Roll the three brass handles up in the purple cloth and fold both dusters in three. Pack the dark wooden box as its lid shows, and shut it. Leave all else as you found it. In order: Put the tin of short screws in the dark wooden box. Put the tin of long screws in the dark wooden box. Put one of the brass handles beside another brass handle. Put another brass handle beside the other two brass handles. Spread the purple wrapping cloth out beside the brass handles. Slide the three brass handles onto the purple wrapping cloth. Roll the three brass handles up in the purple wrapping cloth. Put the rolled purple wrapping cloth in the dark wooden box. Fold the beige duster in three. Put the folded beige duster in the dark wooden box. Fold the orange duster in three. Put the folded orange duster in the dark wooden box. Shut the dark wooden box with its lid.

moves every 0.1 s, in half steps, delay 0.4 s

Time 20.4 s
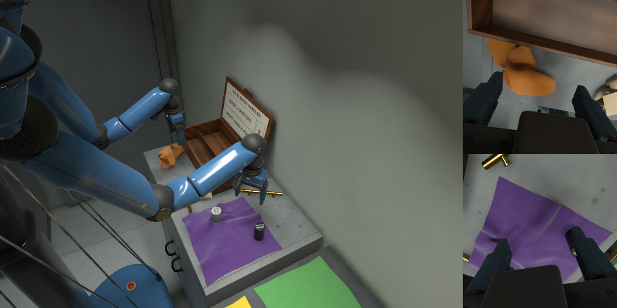C541 R516692415500600500593501464081e451645371 L440688498500600500550500414094e379654454

R510506474500468500500
R510506474500468500500
R512508474500468500495
R512508472500468500500
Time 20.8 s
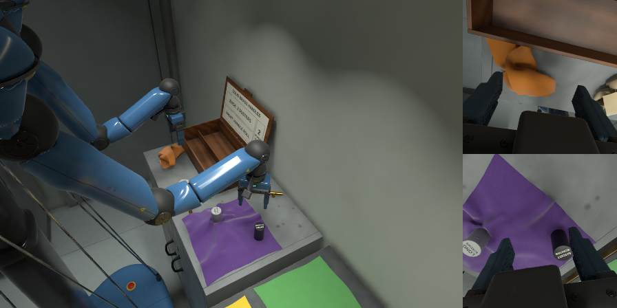C541 R519694409499600500599501489074e451646369 L440688498500600500550500413094e379654454

R510508472500468500500
R510506474500468500500
R512506474500468500495
R512506474501468498500
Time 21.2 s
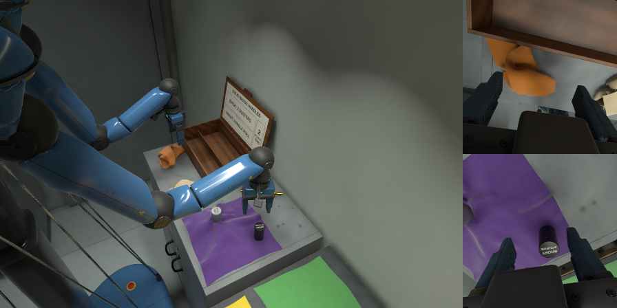C541 R521696403499600500599501514069e452646366 L440688498500600500550500414094e379654454

R509506476501470498500
R506504485500482500500
R502500494500494500500
R500498500
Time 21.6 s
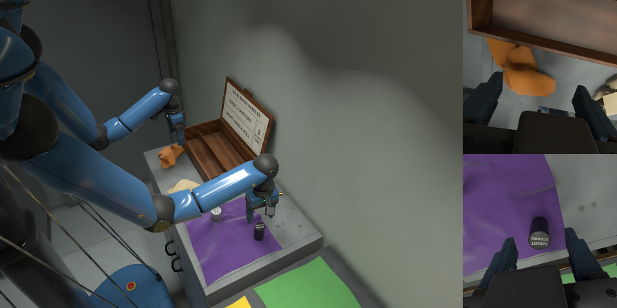C541 R524697397500600500592500539064e452647364 L440688498500600500550500414094e379654454

hold
hold
hold
R500528500500500500497
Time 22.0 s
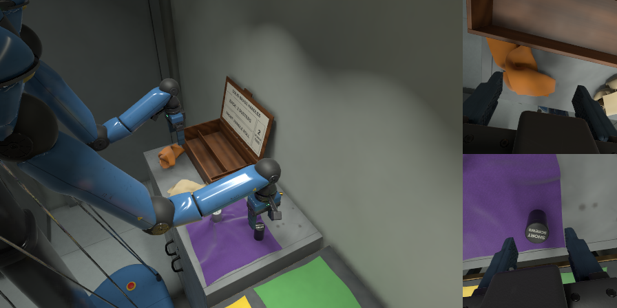C541 R525698395500600500589500546064e452647363 L440688498500600500550500413094e379654454

R498554499500500500495
R498554501500500500505
R498544501500500500490
R498530501500500500497
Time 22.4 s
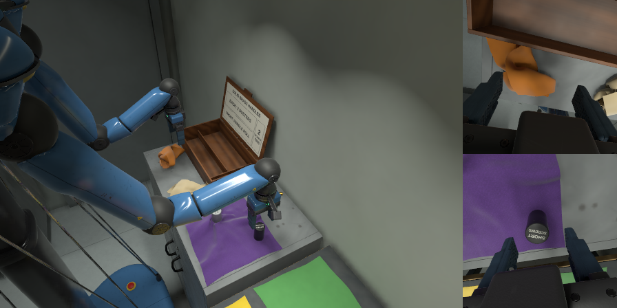C541 R525700396500600500589500546064e452647363 L440688498500600500550500413094e379654454

R498518499
R500508500
hold
hold
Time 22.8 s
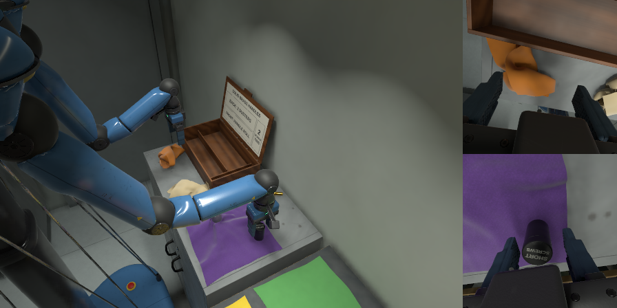C541 R524710396499600500589501546054e452647363 L440688498500600500550500413094e379654454

R500500500500500500492
hold
hold
R498498499
hold
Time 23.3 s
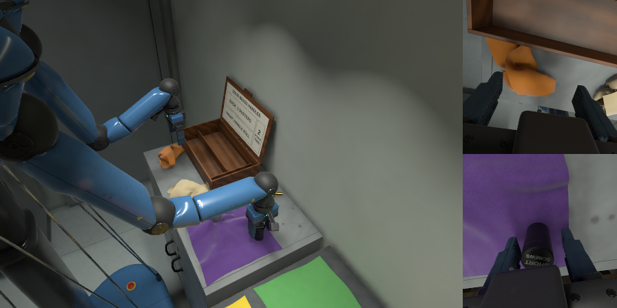C541 R524712396499600500589501546056e452647363 L440688498500600500550500413094e379654454

R500500500500500500492
hold
R500498500500500500492
hold
R500500500500500500492
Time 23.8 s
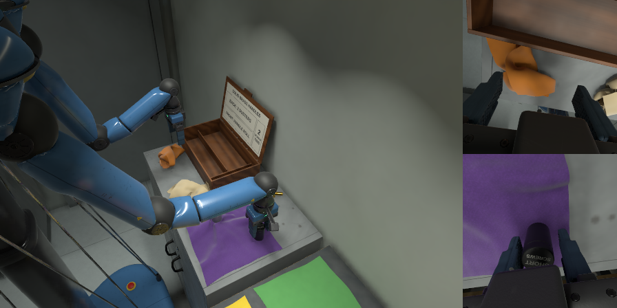C541 R524712396499600500589501546041e452647363 L440688498500600500550500413094e379654454

hold
hold
hold
hold
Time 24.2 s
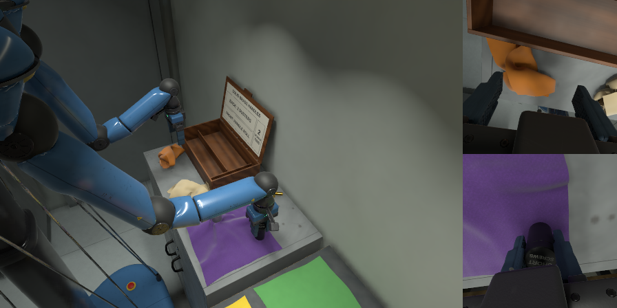C541 R524712396499600500589501546035e452647363 L440688498500600500550500413094e379654454

R499464504
R499432510
R499428516
R498440522
R494452534
R492462548
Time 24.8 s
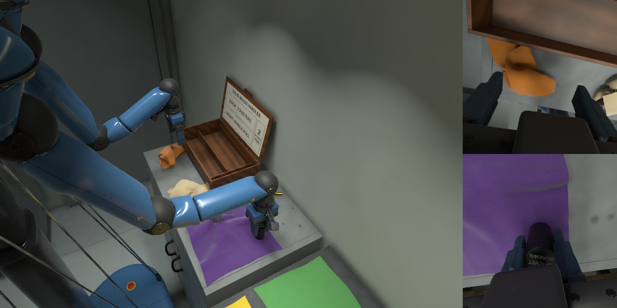C541 R524706396500600500589500546035e452647363 L440688498500600500550500413094e379654454

R487466567
R482468582
R477474593
R475478599
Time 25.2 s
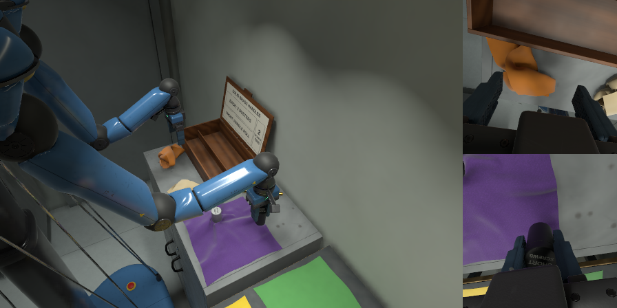C541 R523694403500600500589500546035e453645367 L440688498500600500550500414094e379654454

R474482597
R473488592
R473494586
R475498580
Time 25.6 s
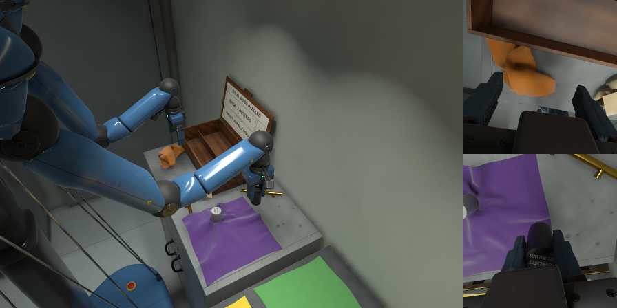C541 R520688422499600500589501546035e456640378 L440688498500600500550500414094e379654454

R473498578
R471498577
R469498577
R471498571
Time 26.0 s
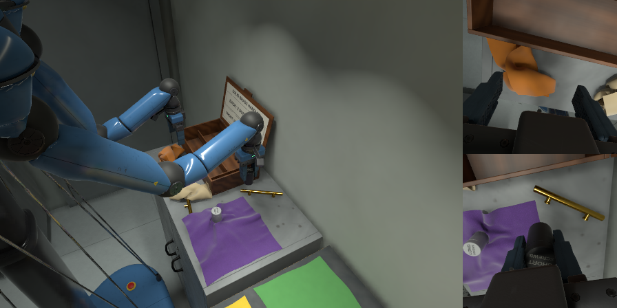C541 R514686442499600499589501546035e456634389 L440688498500600500550500413094e379654454

R481498542
hold
hold
hold
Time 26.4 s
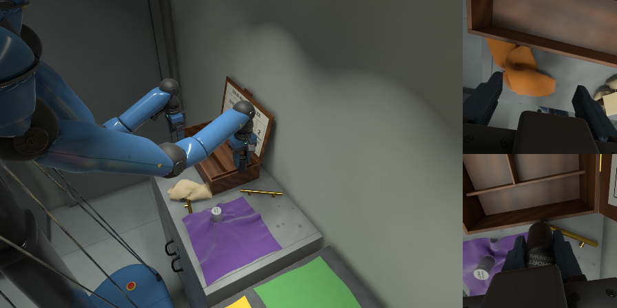C541 R508686459499600499589501546035e456626399 L440688498500600500550500414094e379654454

hold
R501530504
R499560510
R498564508
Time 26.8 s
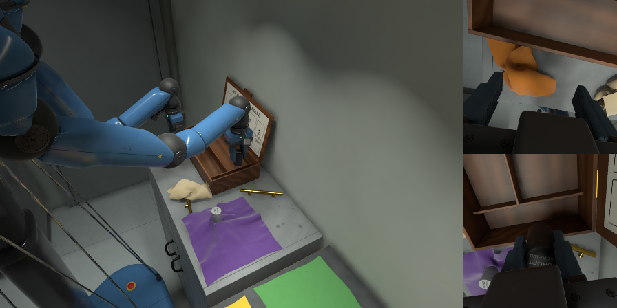C541 R506686462499600500589501546035e456625400 L440688498500600500550500413094e379654454

R499554504
R500548500
R501542498
R501534498
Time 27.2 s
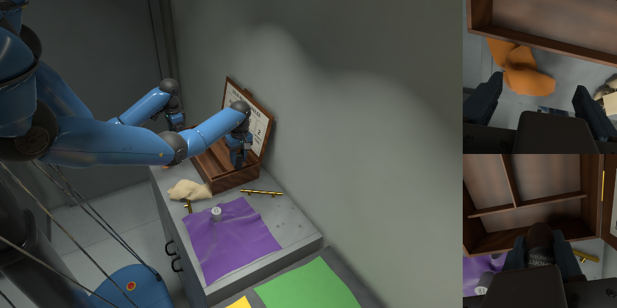C541 R506695463499600500589501546035e458622402 L440688498500600500550500414094e379654454

R498520499e519442526
Re509468513
R500500500
hold
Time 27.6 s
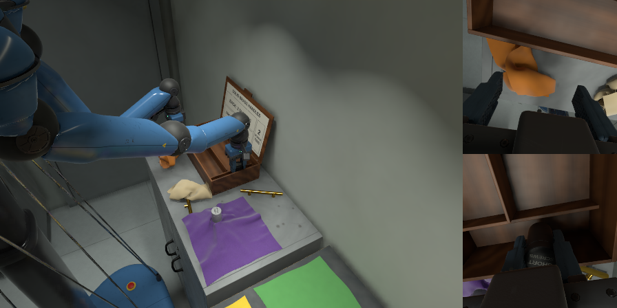C541 R506705463499600500589501546035e462612407 L440688498500600500550500413094e379654454

hold
hold
hold
R498502499
